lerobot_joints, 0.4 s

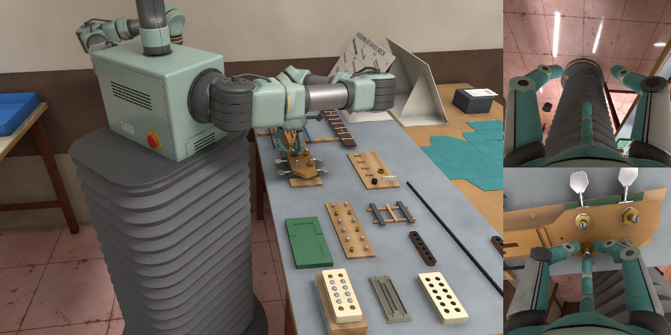R joints 86 34 -99 122 -134 102 50, 408 -132 63, 4 -4 -100, -99 -13 -3, 25, tips 0 -21 146, 18 10 147, -18 10 147. L joints 87 74 -76 122 -128 123 -4, 380 373 188, 0 -1 -100, 98 -18 0, 80, tips 0 48 147, 42 -24 146, -41 -24 146. Torso joints 370. Base. Camera -516 -736 709, 64 54 -55, 64 -77 -2
{"right_j1.pos": 85.7, "right_j2.pos": 34.0, "right_j3.pos": -99.5, "right_j4.pos": 121.8, "right_j5.pos": -133.5, "right_j6.pos": 101.5, "right_j7.pos": 50.2, "right_grip.pos": 18, "right_thumb_x.pos": 0.0, "right_thumb_y.pos": -20.7, "right_thumb_z.pos": 146.5, "right_index_x.pos": 18.0, "right_index_y.pos": 10.0, "right_index_z.pos": 146.6, "right_middle_x.pos": -17.9, "right_middle_y.pos": 10.5, "right_middle_z.pos": 146.6, "left_j1.pos": 87.5, "left_j2.pos": 73.6, "left_j3.pos": -76.3, "left_j4.pos": 121.9, "left_j5.pos": -127.5, "left_j6.pos": 123.4, "left_j7.pos": -4.5, "left_grip.pos": 56, "left_thumb_x.pos": 0.0, "left_thumb_y.pos": 48.2, "left_thumb_z.pos": 146.9, "left_index_x.pos": 41.6, "left_index_y.pos": -24.2, "left_index_z.pos": 146.3, "left_middle_x.pos": -41.3, "left_middle_y.pos": -24.4, "left_middle_z.pos": 146.2, "t1.pos": 370.2, "forward.pos": 0.0, "left.pos": 0.0, "turn_left.pos": 0.0}

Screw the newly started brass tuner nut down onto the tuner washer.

{"right_j1.pos": 93.4, "right_j2.pos": 32.3, "right_j3.pos": -109.4, "right_j4.pos": 121.8, "right_j5.pos": -126.6, "right_j6.pos": 90.7, "right_j7.pos": -2.4, "right_grip.pos": 18, "right_thumb_x.pos": 0.0, "right_thumb_y.pos": -20.8, "right_thumb_z.pos": 146.5, "right_index_x.pos": 18.2, "right_index_y.pos": 10.0, "right_index_z.pos": 146.6, "right_middle_x.pos": -17.6, "right_middle_y.pos": 9.8, "right_middle_z.pos": 146.5, "left_j1.pos": 87.4, "left_j2.pos": 73.6, "left_j3.pos": -76.3, "left_j4.pos": 121.9, "left_j5.pos": -127.5, "left_j6.pos": 123.4, "left_j7.pos": -4.4, "left_grip.pos": 56, "left_thumb_x.pos": 0.0, "left_thumb_y.pos": 48.1, "left_thumb_z.pos": 147.0, "left_index_x.pos": 41.8, "left_index_y.pos": -24.3, "left_index_z.pos": 146.3, "left_middle_x.pos": -41.7, "left_middle_y.pos": -24.5, "left_middle_z.pos": 146.1, "t1.pos": 370.2, "forward.pos": 0.0, "left.pos": 0.0, "turn_left.pos": 0.0}
